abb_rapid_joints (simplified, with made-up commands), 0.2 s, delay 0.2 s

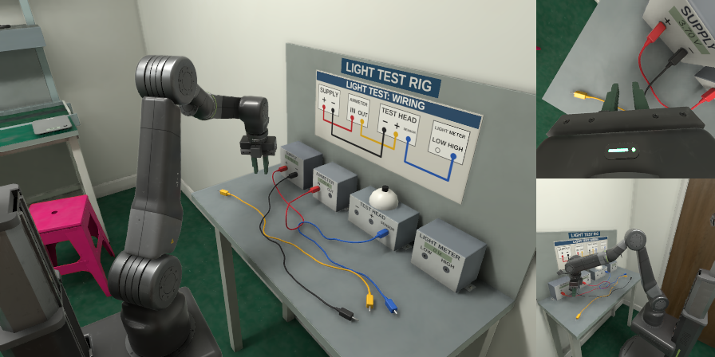R joints -41 34 75 1 63 -9, 519 319 950, 9 10 -99, 76 -65 1, 24. Torso joints 376. Base. Camera 16 -673 1537, 41 77 -49, 87 -49 -4
MoveAbsJ [-41.2,34.3,75.2,0.7,62.7,-8.8], v10, fine, tool0;
g_MoveTo 23.6;
Set_torso [376.1];
Set_base [0.0,0.0,0.0];

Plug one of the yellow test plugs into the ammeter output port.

MoveAbsJ [-45.3,32.0,78.9,4.9,62.4,-37.9], v200, fine, tool0;
